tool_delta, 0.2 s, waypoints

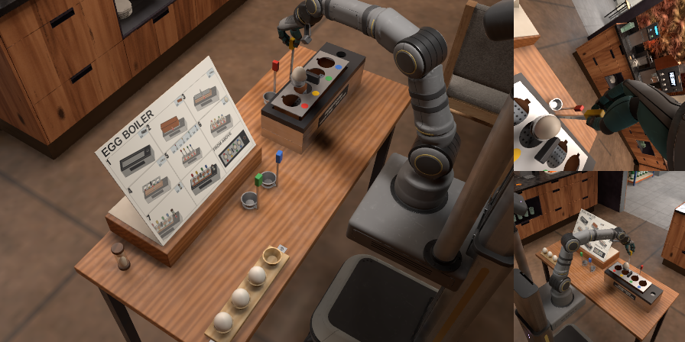R 95 886 1225, 19 96 23, -84 4 53, 9, tips 13 27 104, 17 49 105, 3 48 105. Base. Camera 1180, 0 77 64, 100 1 0

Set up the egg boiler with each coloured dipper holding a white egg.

R495490513501500501491t498513496i500493498m500495498 B500500500
